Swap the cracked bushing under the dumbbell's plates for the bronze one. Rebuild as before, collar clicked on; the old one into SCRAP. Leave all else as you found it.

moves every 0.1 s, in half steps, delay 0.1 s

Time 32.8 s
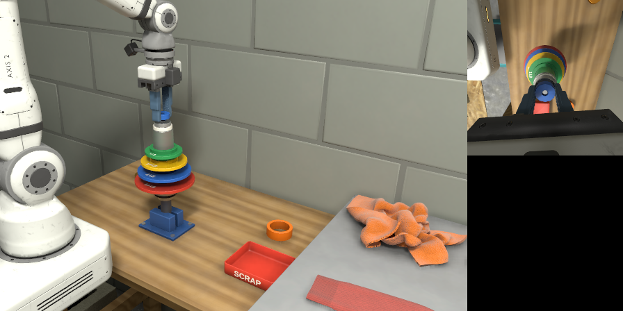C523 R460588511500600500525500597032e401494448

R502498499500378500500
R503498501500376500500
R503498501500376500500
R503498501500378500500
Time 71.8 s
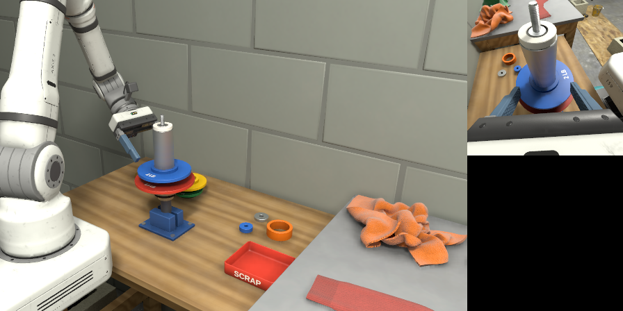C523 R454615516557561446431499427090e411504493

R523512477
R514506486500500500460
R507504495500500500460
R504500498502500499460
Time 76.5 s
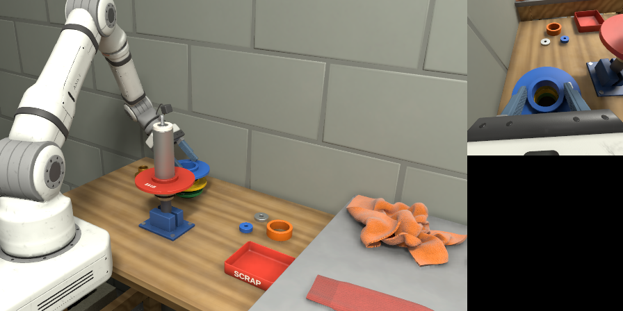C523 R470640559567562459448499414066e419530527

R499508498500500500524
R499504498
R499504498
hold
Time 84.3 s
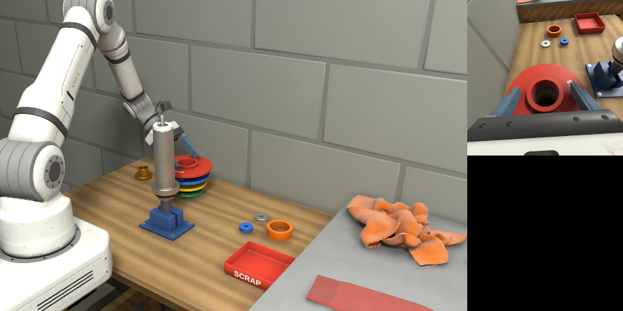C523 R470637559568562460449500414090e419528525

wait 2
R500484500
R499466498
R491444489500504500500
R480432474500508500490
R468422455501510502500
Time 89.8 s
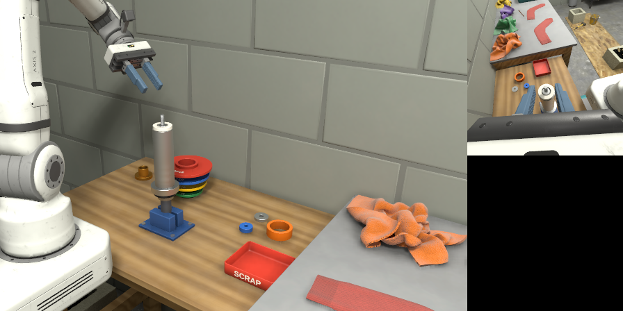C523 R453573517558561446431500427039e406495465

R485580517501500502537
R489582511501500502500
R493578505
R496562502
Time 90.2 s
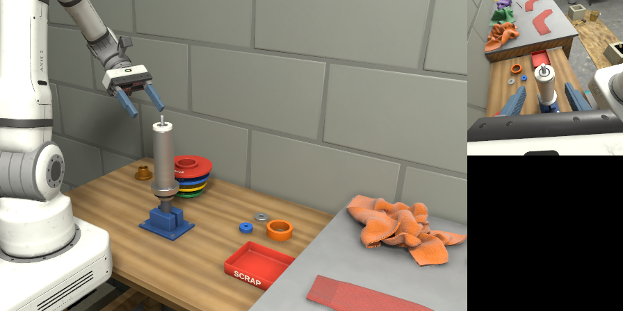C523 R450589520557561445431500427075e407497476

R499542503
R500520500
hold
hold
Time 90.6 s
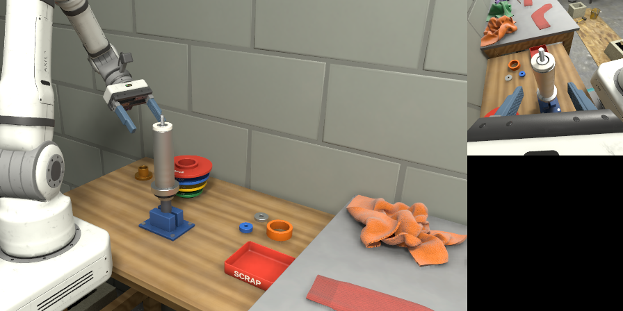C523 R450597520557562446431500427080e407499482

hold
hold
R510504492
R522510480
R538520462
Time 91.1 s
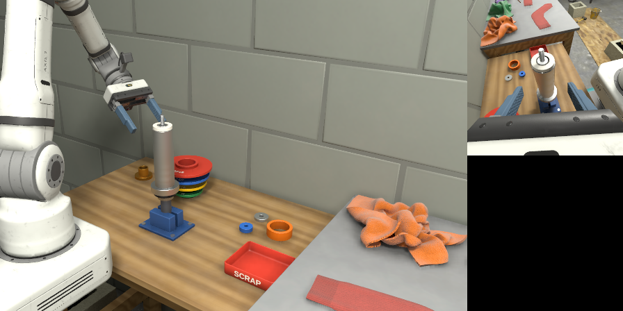C523 R451597520557562446431500427080e408499482

R547526452
R544524456
R534518468
R522510480
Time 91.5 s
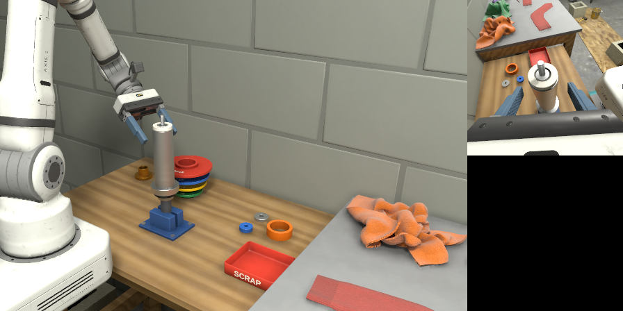C523 R459601512557562446431499428080e410499480

R512506486500500500460
R506502493499500498460
R504502498501500497460
R502500499500500500460
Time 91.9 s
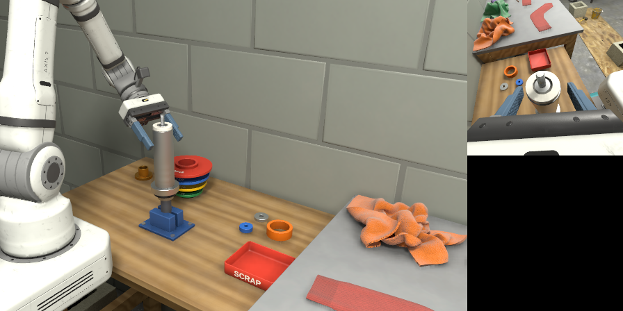C523 R462603509557562446431500428075e411498479

R500500500500500500460
R500500500500500500460
R500500500500500500460
R500500500500500500490
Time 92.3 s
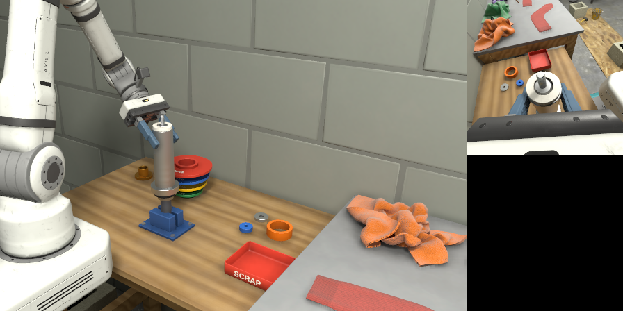C523 R462603509557561446431500427049e411499479

R498500501500500500490
R498500501500500500490
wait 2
R500484500
R500464500
R500430500
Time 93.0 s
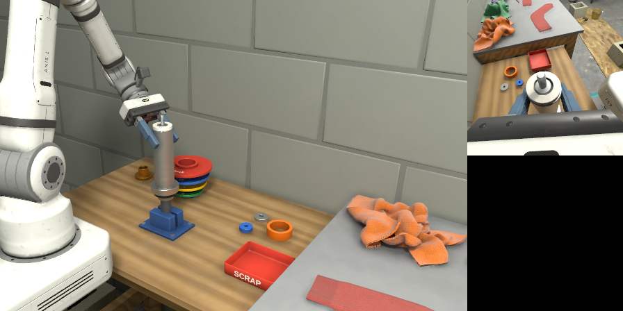C523 R463602509557562446431499427049e411498479

R497406499
R494388502
R496388502
R498392501501500497500
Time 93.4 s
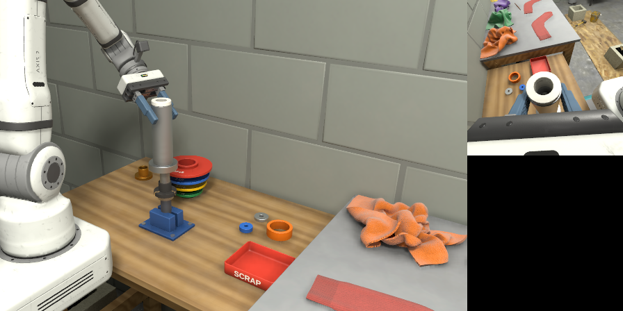C523 R462582509556562446431499428049e407495465

R500396500
R500396500
R498396501
R498398501
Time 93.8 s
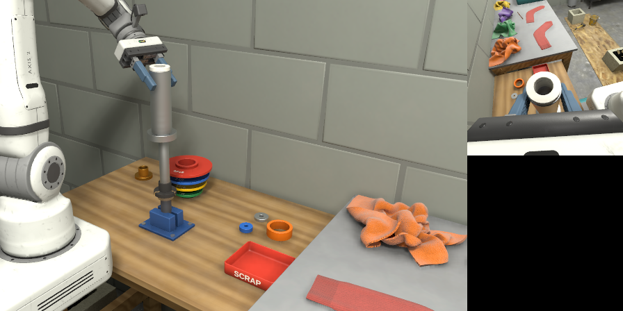C523 R462565509557562446431499428049e405494458

R501402502
R511420506
R527440513499502498500
R554472525
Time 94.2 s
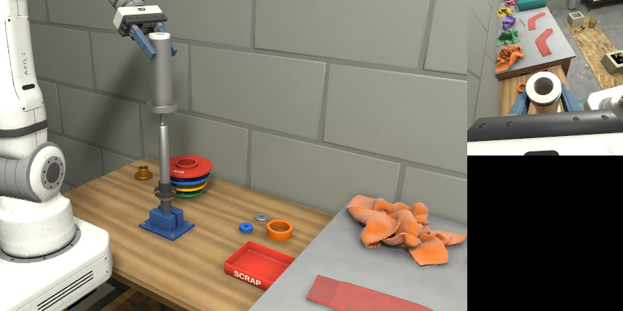C523 R464548509557562446431500428049e404494453

R574500538499502498500
R585534543501504497500
R582558542500504500500
R571578535500504500500
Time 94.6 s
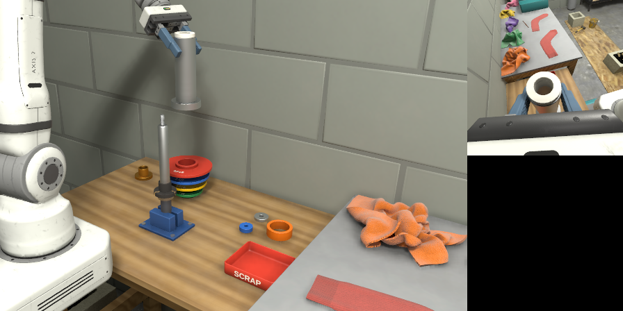C523 R478551517555562444429501430049e408495463

R561588531
R550596527498502501500
R542600524498504501500
R534606518
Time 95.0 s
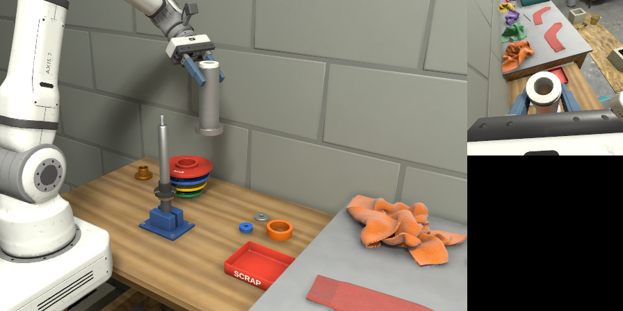C523 R491570522554562443428500431049e417499477

R526608515500504500500
R520610511498504501500
R517610510498504501500
R512612508500504500500
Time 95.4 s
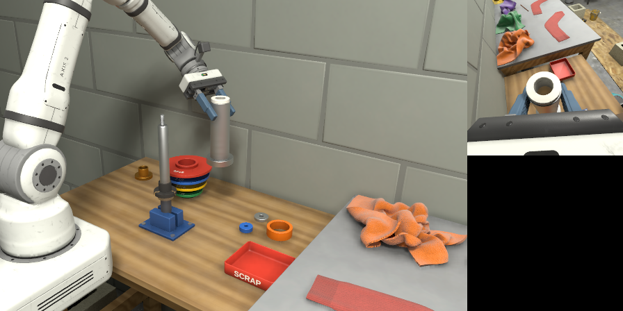C523 R497593525553562441426500433049e426505490

R504610505500504500500
R502610504498504501500
R499604503498504501500
R498580501
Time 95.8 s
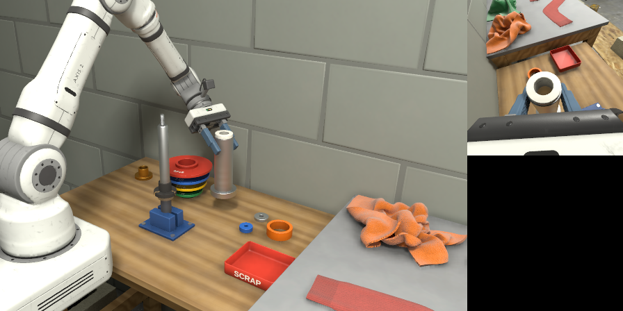C523 R499617527551561440424500435049e434514502

R496554500
R496532500
R496520500
R496510500
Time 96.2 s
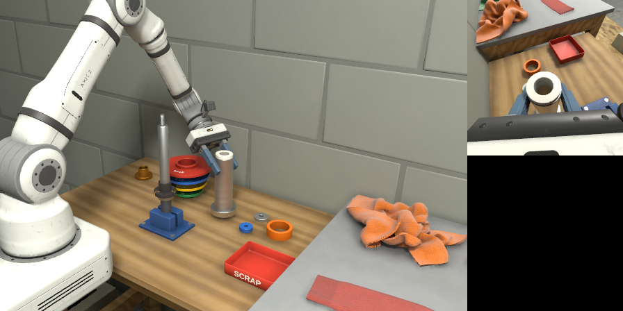C523 R499629526550562440423500436049e439521510

R496502500
R498498501
hold
hold
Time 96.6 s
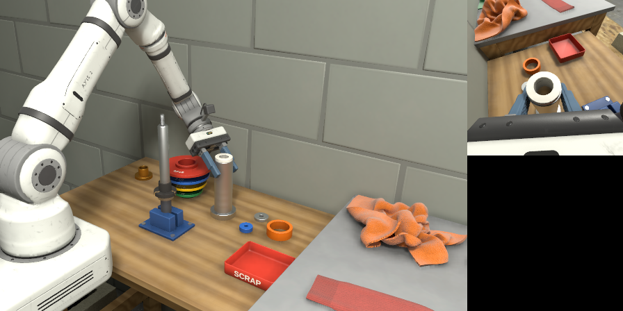C523 R499630527550562439423500436049e439522511

R499502498500500500531
R499500498
hold
hold
hold
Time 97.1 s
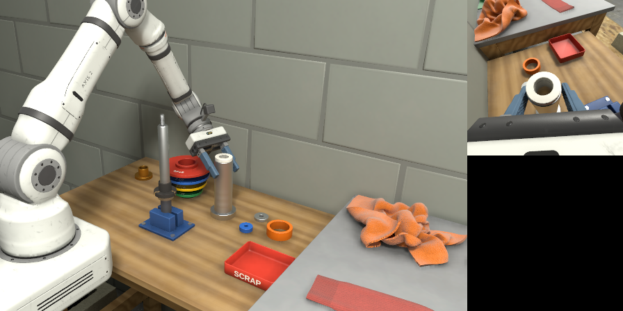C523 R499630526550561439423500436063e439522511

hold
hold
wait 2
R491494510
R480486524
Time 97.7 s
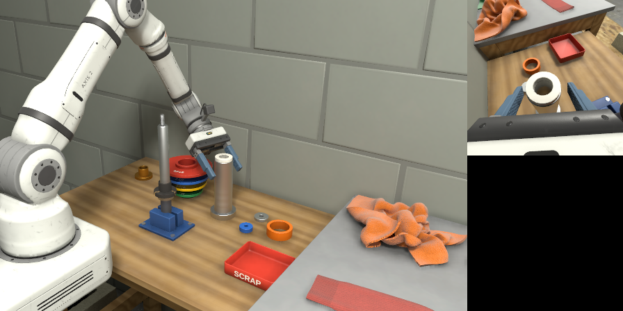C523 R499630526550561439423500436080e439522511

R462474548
R448468563
R443470561
R444476543500498500480
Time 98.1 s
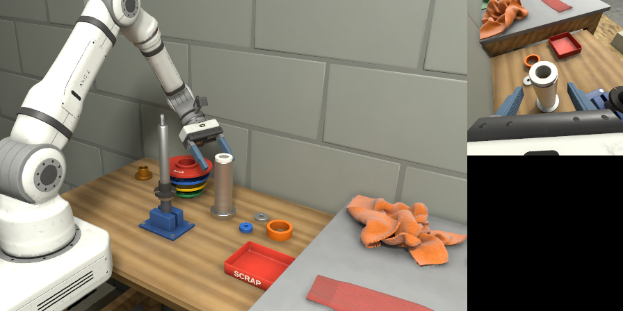C523 R491625536551561439423500436080e433522514

R432484518500496500500
R413490495500494500500
R399496475500494500500
R396500463500492500500
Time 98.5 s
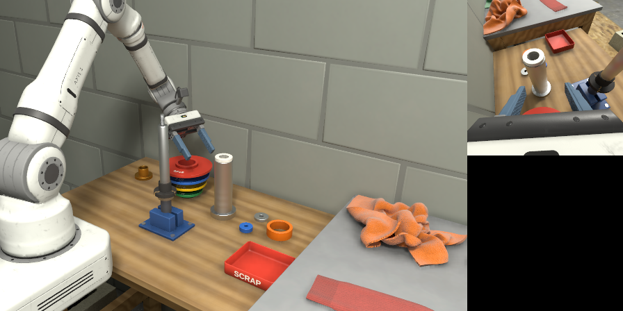C523 R478623539552561441425500434066e426519514

R396504454501492502500
R399506451501492502500
R412508446500494500500
R431512444500496500500
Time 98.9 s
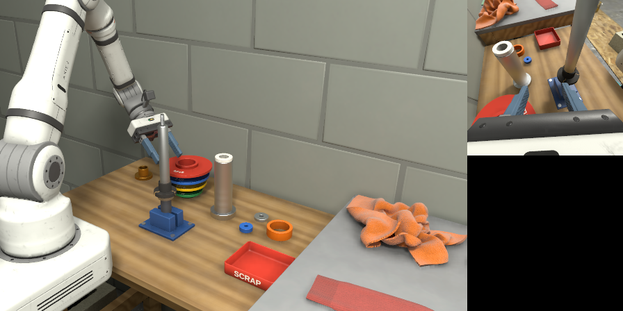C523 R458623531556562444429500429060e415513508

R468516448
R504520453499498503500
R536526452
R552528448500500500500
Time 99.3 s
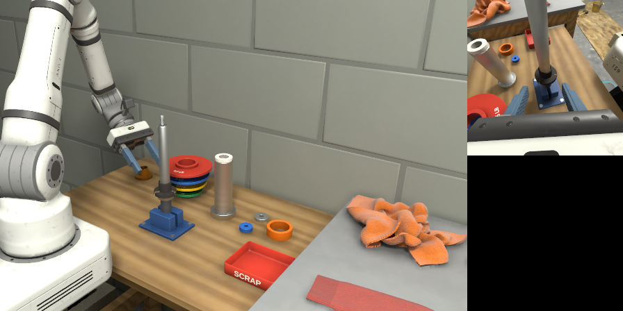C523 R450626521557562446431500428060e410510505

R550526453
R537520465
R523512477
R514506486500500500460
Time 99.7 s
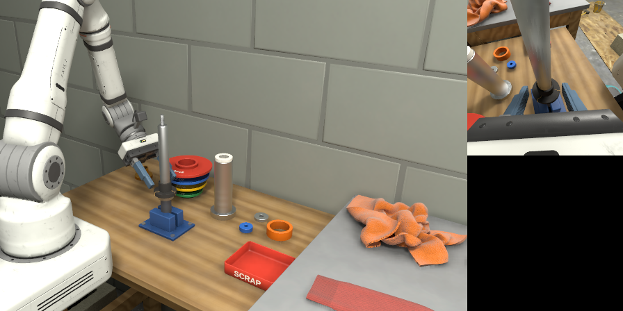C523 R459631512557562446431500428060e416511505

R506502493500500500460
R503500497500500500460
R502500499500500500460
R500500500500500500460
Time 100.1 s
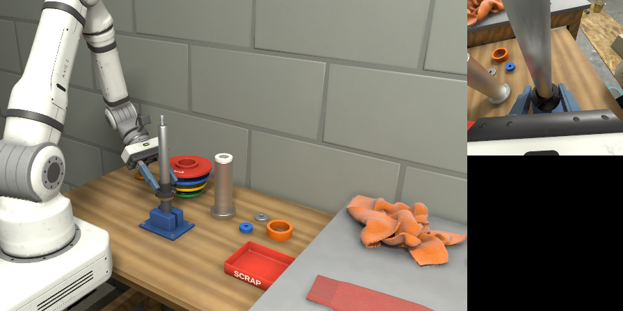C523 R461632510557562446431500428043e418511505

R500500500500500500466
hold
R500500500
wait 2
R500484500
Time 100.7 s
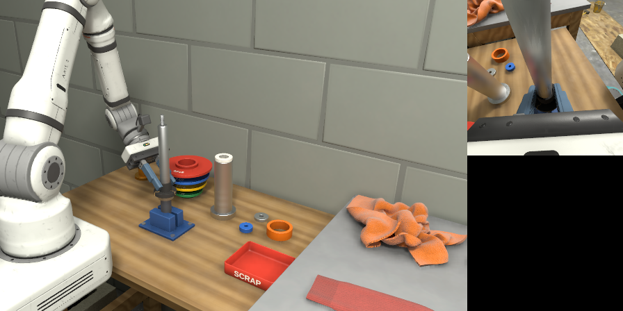C523 R461632510557562445431500428031e418511505

R500464500
R500434500
R498412501
R500402500
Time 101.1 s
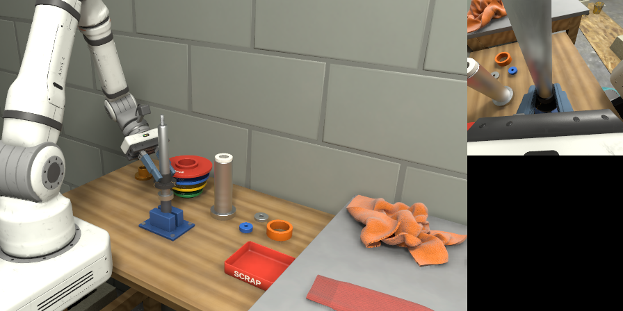C523 R461624510557562446431500428031e416507499

R499400498
R500402500
R500402500
R500402500
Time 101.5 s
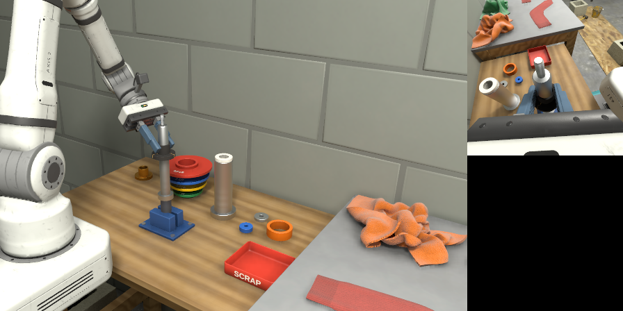C523 R461604510557562446431500428031e412500483

R499402498
R499402498
R500406500
R503422497
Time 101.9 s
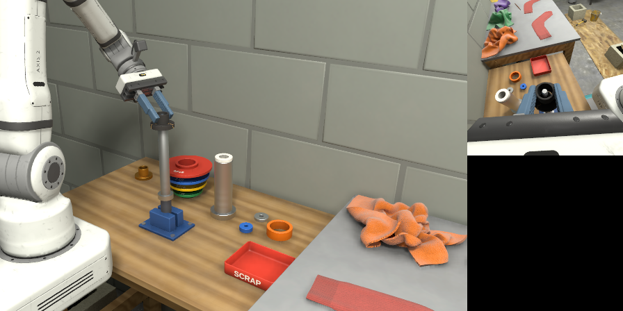C523 R461585510557562446431500428031e408496469

R512444488500504500500
R537472469501510502500
R562494452503516503500
R579520439503518501500
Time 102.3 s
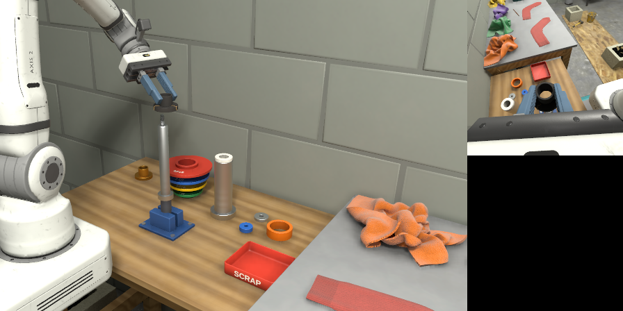C523 R466575506554563444428500431031e407495462

R583538435503520501500
R580554436503520501500
R579562439503520501500
R573570441503520501500
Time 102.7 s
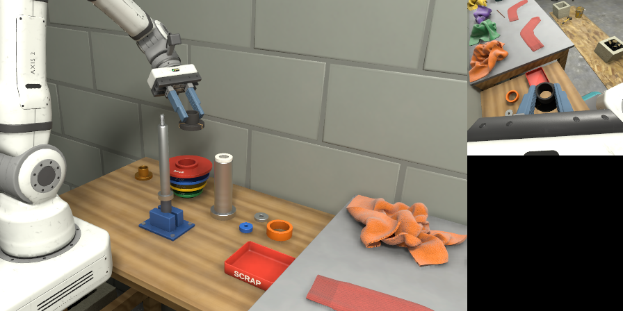C523 R482583493544565438419500442031e411495463

R570576445501522502500
R568580446500522500500
R565584449500522500500
R562588450500520500500
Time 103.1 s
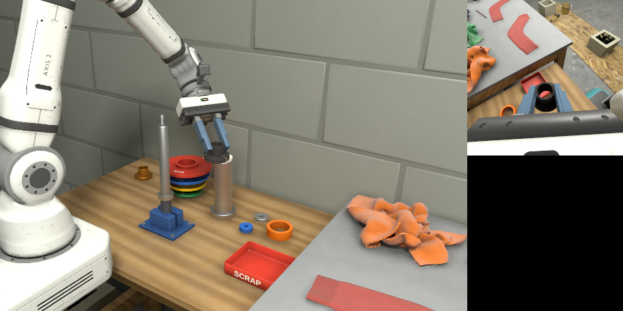C523 R496598482534566433411500455031e423498471

R561590453499520498500
R557592455497522499500
R553594456497522499500
R550598460497520499500
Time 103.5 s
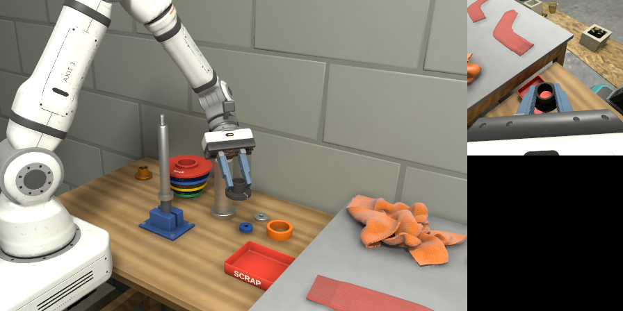C523 R508616473523565428405499469031e442506479

R548600460497520497500
R546600464495520498500
R539596469495520498500
R526576478497514499500
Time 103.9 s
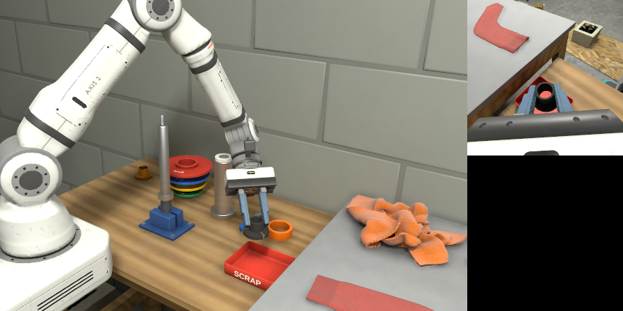C523 R518636465513563423402499482031e462520484

R514552488499510498500
R505524496
R502508499
hold
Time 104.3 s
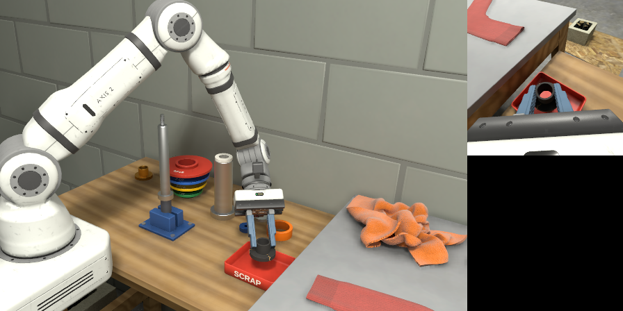C523 R520645463509562422401500489031e471530486

hold
R495508504
R492520508498500501500
R492536508
R498546505
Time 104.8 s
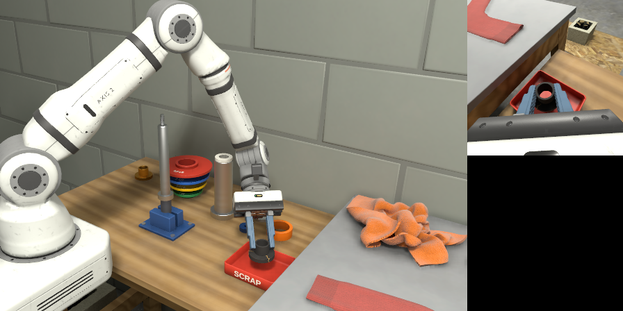C523 R520647463509562422401500488031e472531487

R501542502
R501532502
R500518500
R497510499
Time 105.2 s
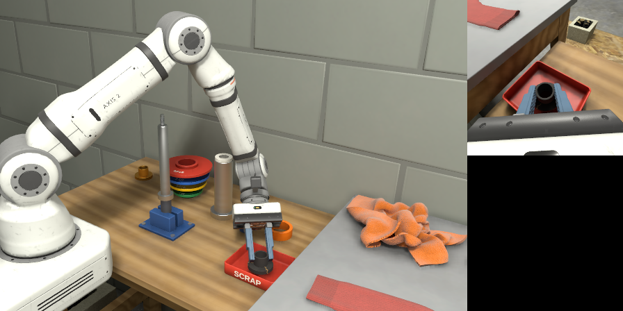C523 R520655464509561422401500489031e476537489

R500504500
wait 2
R500502500500500500519
R500500500
hold
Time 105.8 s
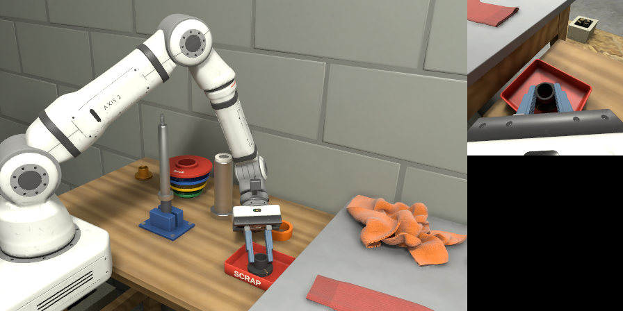C523 R519656464509561422401500488031e476538489

hold
hold
hold
hold
